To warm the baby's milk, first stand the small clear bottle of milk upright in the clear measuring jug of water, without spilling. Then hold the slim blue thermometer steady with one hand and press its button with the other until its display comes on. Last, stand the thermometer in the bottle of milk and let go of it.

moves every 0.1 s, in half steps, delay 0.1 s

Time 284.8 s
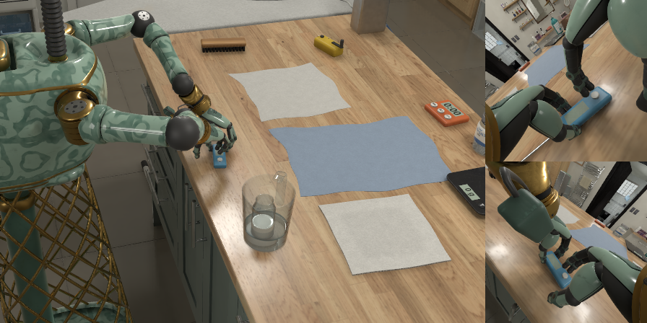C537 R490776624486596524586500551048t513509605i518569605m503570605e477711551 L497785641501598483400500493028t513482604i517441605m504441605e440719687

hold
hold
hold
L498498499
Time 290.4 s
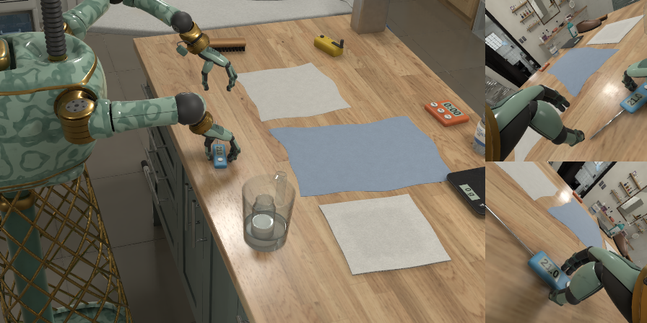C537 R498785630500600500600500510038t513513605i518563605m503564605e478714578 L494756672501598483400500493048t513491605i517430605m503430605e421702702

Rt500504500i500495500m500496501
Rt500505500i500495500m500496501
Rt500500499i499500500m500495500
Rm500494500
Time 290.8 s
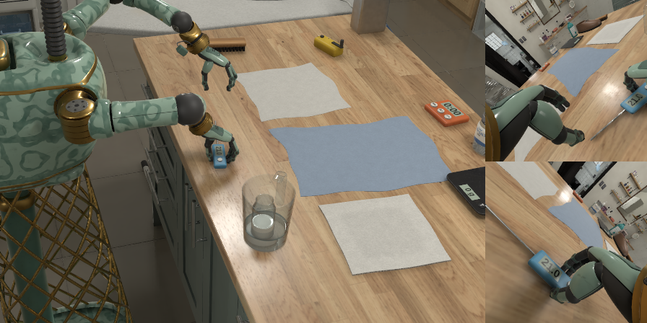C537 R498785630500600500600500510031t513515605i518559606m503560606e478714578 L494756672501598483400500493048t513491605i517430605m503430605e421702702

Rt500506499i500495499m500498499
Rt501517497i500489497m500497498
Rt502526493i500484495m500494497
R498490499t502527492i499484495m500492497
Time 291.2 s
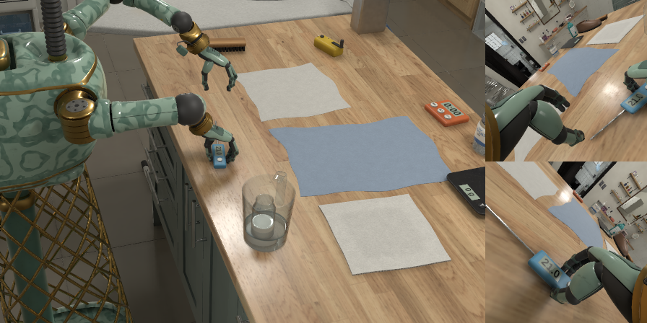C537 R498785630500600500600500510029t513516604i518558605m503558605e478714578 L494756672501598483400500493048t513491605i517430605m503430605e421702702

R497474497t502526493
R500450492498502499500
R504424483493502498500e498458484
R508410471487502499500t503525493e495448479
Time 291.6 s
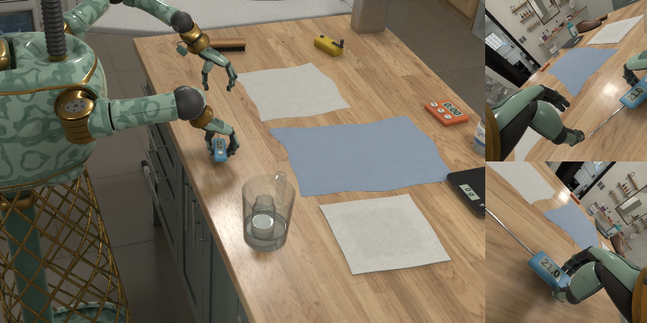C537 R498777629500600499600500509028t512517604i517558605m503558605e478710577 L494756672501598483400500493048t513491605i517430605m503430605e421702702

R512408456480502501500e492446475
R514412445475504500500
R517414441473504500500
R519416440473502500500
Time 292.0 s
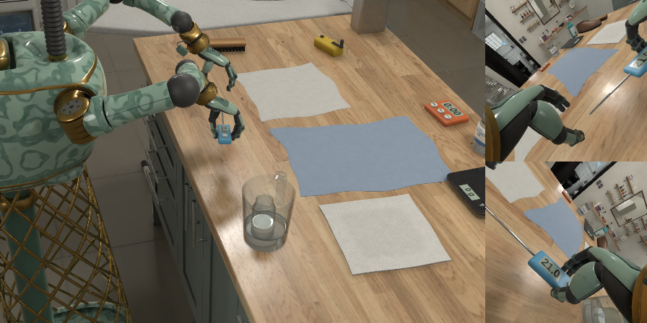C537 R501758619500599484600501507028t513517604i517558605m503558605e476698571 L494756672501598483400500493048t513491605i517430605m503430605e421702702

R519416440473502500500e485464479
R517416441471504499500e484470483
R516416439471504499500
R518418438471504499500
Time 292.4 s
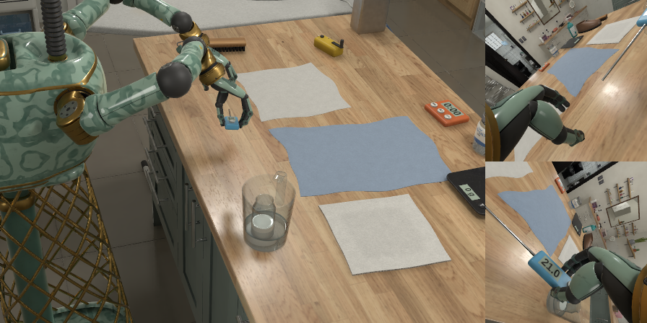C537 R505739606499593464600502505028t513517604i517558605m503558605e472689566 L494756672501598483400500493048t513491605i517430605m503430605e421702703

R520420436471504499500
R521424431469504499500e471460499
R522430427467504500500e467460502
R521436425465504498500e472468505
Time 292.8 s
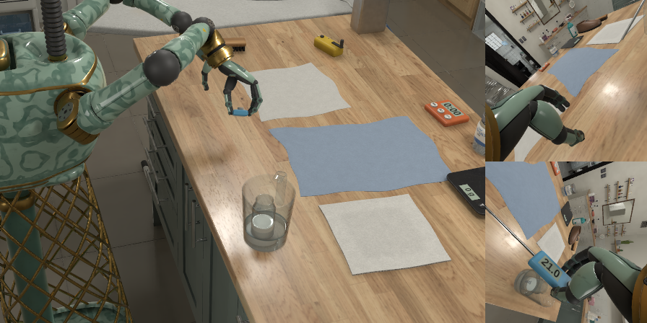C537 R510721591498583444600503501028t513517604i517558605m503558605e467680563 L494756672501598483400500493048t513491605i517430605m503430605e421702702

R522444421465504498500e482480500
R526452418463504499500e491492496
R526462418463504499500e499500494
R526472418463504499500e504504491
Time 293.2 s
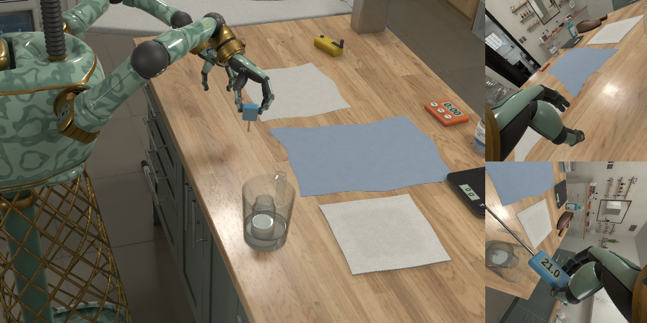C537 R515709573496565424600503497028t513517604i517558605m503558605e461675561 L494756672501598483400500493048t513491605i517430605m503430605e421702702

R525480416461504499500e507508488
R524484418463504499500e507510488
R523490423465502498500e509512487
R519494434469502499500e510512489
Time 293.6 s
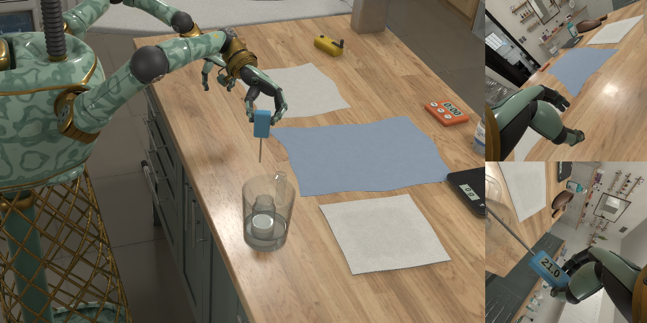C537 R521704555493542410600501493028t513517604i517558605m503558605e461675558 L495756672501598483400500493048t513491605i517430605m503430605e421702702

R511496452477502499500e509510496
R506498474487500499500e508508500
hold
R498500499
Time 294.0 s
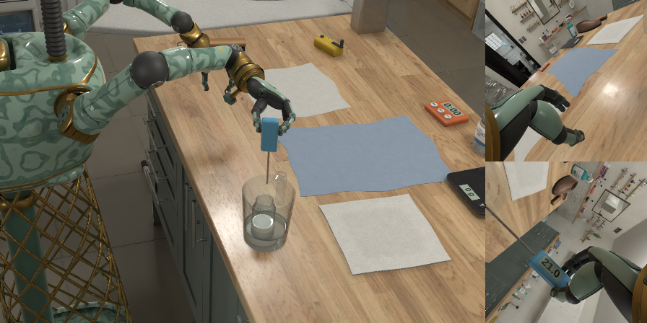C537 R524702546492529405600500492028t513517604i517558605m503558605e462676555 L495756671501598483400500493048t513491605i517430605m503430605e421702702

hold
hold
hold
hold
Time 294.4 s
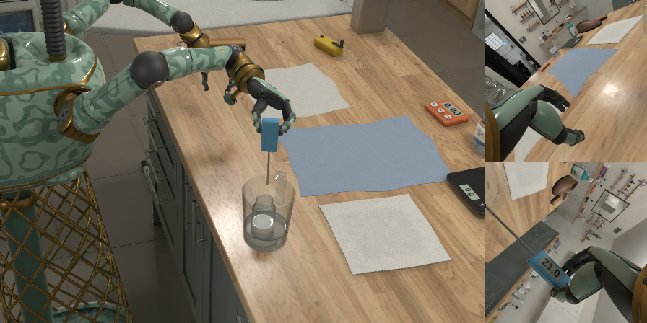C537 R524702546492529404600500492028t513517604i517558605m503558605e462677555 L494756672501598483400500493048t513491605i517430605m503430605e421702702

R494500501
hold
hold
Rt501525493i500483495m501492498
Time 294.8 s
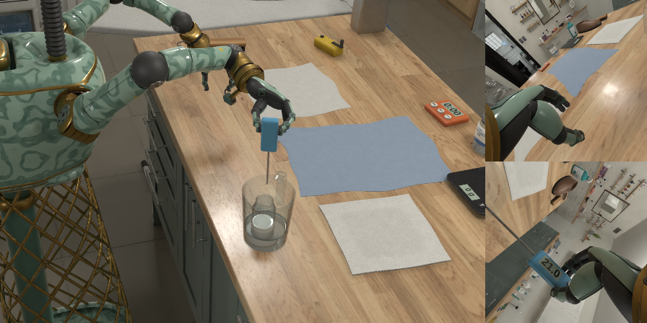C537 R524702546493529404600500492028t513517604i517558605m503558605e462676555 L495756672501598483400500493048t513491605i517430605m503430605e421702702

hold
R496502499
R498516499
R498534500
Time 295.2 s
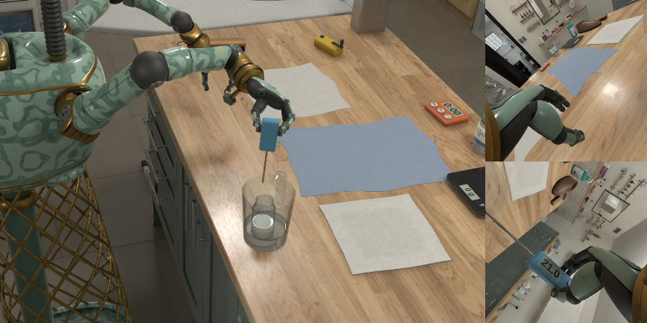C537 R524703546493529405600500492028t512517604i519557605m504559606e462676555 L494756672501598483400500493048t513491605i517430605m503430605e421702702

R499558502
R499576504502500501500
R499584506e533538511
R498584511t504525493i498483494e535542516
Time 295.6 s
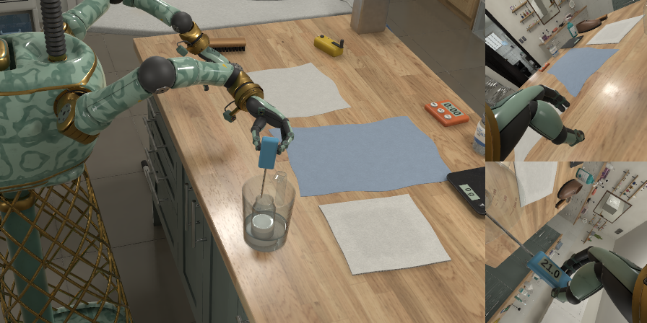C537 R524717547492529405600501492028t511517604i519557605m504559606e465680556 L495756672501598483400500493048t513491605i517430605m503430605e421702702

R496584511e534542523
R496582511e533544525
R496570509e526542523
R496552507e519534520
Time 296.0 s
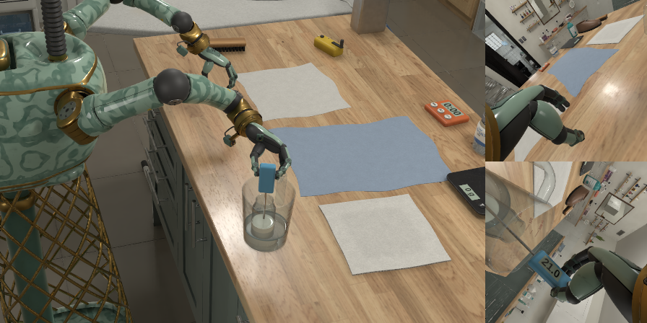C537 R525735549492529405600501492028t513517604i517557605m504558606e472688559 L495756672501598483400500493048t513491605i517430605m503430605e421702702

R495536505e514526515
R497522505
R496510501
R496502499
